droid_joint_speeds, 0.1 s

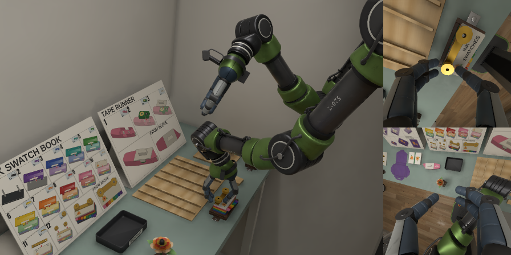R joints -37 18 120 40 -93 122, 460 160 1270, 31 31 -90, 29 -93 -22, 31, tips 0 -24 145, 12 24 147, -12 23 147. L joints -25 18 58 26 -105 43, 445 -1 880, 1 1 -100, -95 -30 -1, 31, tips 0 24 145, 12 -23 146, -12 -24 146. Torso joints 829. Base. Camera 117 996 1675, 37 -81 -46, -89 -46 9

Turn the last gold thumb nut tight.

[0.00, 0.00, 0.00, 0.00, 0.00, 0.00, 0.75, 0.000, 0.000, 0.000, 0.000, 0.000, 0.000, 0.000, 0.000, 0.000, 0.11, -0.40, 0.53, 0.48, 1.07, 1.69, 0.75, 0.000, 0.000, 0.000, 0.000, 0.000, 0.000, 0.000, 0.000, 0.000, 0.000, 0.000, 0.000, 0.00]
